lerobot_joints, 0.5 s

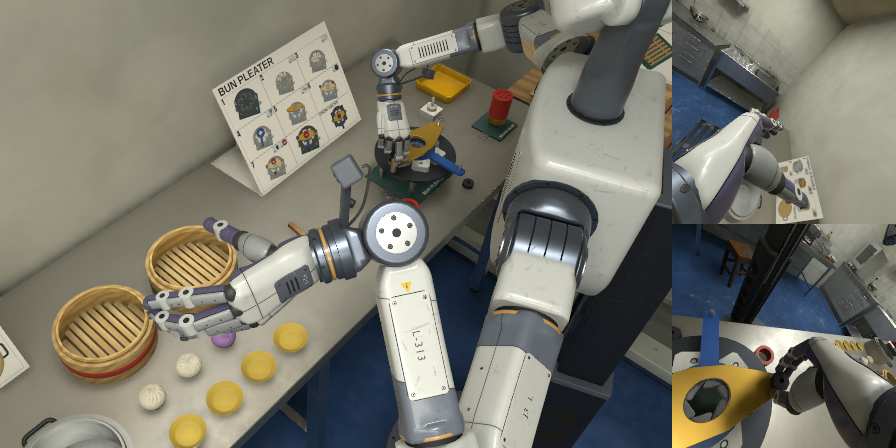R joints 46 66 -71 82 111 -80 -116, 400 -384 134, -1 0 -100, -52 85 0, 22, tips 15 27 124, 24 63 126, 6 64 125, -10 40 61, -20 39 55. L joints -2 74 46 140 36 -96 135, 438 474 667, 98 -4 -22, -3 -100 4, 96, tips 15 12 123, 21 -106 124, 4 -106 125, -13 -107 122, -28 -104 102. Torso joints 887. Base. Camera 158 839 1220, 20 -64 -74, -94 -35 4
{"right_j1.pos": 45.9, "right_j2.pos": 66.1, "right_j3.pos": -71.4, "right_j4.pos": 82.4, "right_j5.pos": 111.4, "right_j6.pos": -79.7, "right_j7.pos": -115.9, "right_grip.pos": 23, "right_thumb_x.pos": 14.7, "right_thumb_y.pos": 26.7, "right_thumb_z.pos": 124.1, "right_index_x.pos": 23.8, "right_index_y.pos": 63.1, "right_index_z.pos": 125.5, "right_middle_x.pos": 6.4, "right_middle_y.pos": 64.3, "right_middle_z.pos": 125.0, "right_ring_x.pos": -9.5, "right_ring_y.pos": 40.3, "right_ring_z.pos": 60.9, "right_little_x.pos": -20.3, "right_little_y.pos": 39.0, "right_little_z.pos": 54.7, "left_j1.pos": -1.9, "left_j2.pos": 74.1, "left_j3.pos": 46.0, "left_j4.pos": 139.9, "left_j5.pos": 35.9, "left_j6.pos": -95.9, "left_j7.pos": 134.8, "left_grip.pos": 100, "left_thumb_x.pos": 15.0, "left_thumb_y.pos": 12.0, "left_thumb_z.pos": 123.1, "left_index_x.pos": 21.1, "left_index_y.pos": -105.6, "left_index_z.pos": 124.2, "left_middle_x.pos": 4.0, "left_middle_y.pos": -106.2, "left_middle_z.pos": 125.3, "left_ring_x.pos": -12.6, "left_ring_y.pos": -106.9, "left_ring_z.pos": 121.5, "left_little_x.pos": -28.2, "left_little_y.pos": -104.4, "left_little_z.pos": 102.2, "t1.pos": 887.0, "forward.pos": 0.0, "left.pos": 0.0, "turn_left.pos": 0.0}

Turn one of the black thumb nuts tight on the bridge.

{"right_j1.pos": 32.6, "right_j2.pos": 80.8, "right_j3.pos": -68.6, "right_j4.pos": 98.3, "right_j5.pos": 119.0, "right_j6.pos": -36.2, "right_j7.pos": -74.3, "right_grip.pos": 8, "right_thumb_x.pos": 16.3, "right_thumb_y.pos": 39.3, "right_thumb_z.pos": 121.1, "right_index_x.pos": 22.7, "right_index_y.pos": 57.0, "right_index_z.pos": 123.8, "right_middle_x.pos": 6.4, "right_middle_y.pos": 57.4, "right_middle_z.pos": 123.0, "right_ring_x.pos": -9.5, "right_ring_y.pos": 40.8, "right_ring_z.pos": 57.4, "right_little_x.pos": -20.4, "right_little_y.pos": 40.0, "right_little_z.pos": 52.0, "left_j1.pos": -1.9, "left_j2.pos": 74.4, "left_j3.pos": 45.7, "left_j4.pos": 139.8, "left_j5.pos": 35.9, "left_j6.pos": -95.9, "left_j7.pos": 135.0, "left_grip.pos": 100, "left_thumb_x.pos": 15.0, "left_thumb_y.pos": 12.0, "left_thumb_z.pos": 123.1, "left_index_x.pos": 21.1, "left_index_y.pos": -105.6, "left_index_z.pos": 124.2, "left_middle_x.pos": 4.0, "left_middle_y.pos": -106.2, "left_middle_z.pos": 125.3, "left_ring_x.pos": -12.6, "left_ring_y.pos": -106.9, "left_ring_z.pos": 121.5, "left_little_x.pos": -28.2, "left_little_y.pos": -104.4, "left_little_z.pos": 102.2, "t1.pos": 886.9, "forward.pos": 0.1, "left.pos": 0.2, "turn_left.pos": 0.0}
